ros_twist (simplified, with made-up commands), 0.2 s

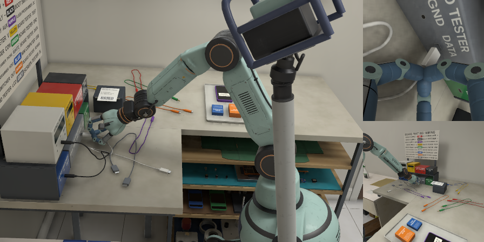R 616 11 879, 77 9 -63, 50 -71 50, 0, tips 0 -7 133, 5 4 131, -8 5 134. Base. Camera -29 1102 1683, 24 -83 -51, -95 -31 6

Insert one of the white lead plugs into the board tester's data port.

twist: {linear: {x: 0.004, y: 0.004, z: 0.006}, angular: {x: 0.00, y: 0.00, z: 0.00}}
gripper: {position: 0.000}
thumb: {thumb_x: 0.000, thumb_y: 0.014, thumb_z: -0.010}
index: {index_x: -0.015, index_y: -0.005, index_z: -0.015}
middle: {middle_x: 0.015, middle_y: -0.005, middle_z: -0.015}
cmd_vel: {linear: {x: 0.000, y: 0.000}, angular: {z: 0.00}}
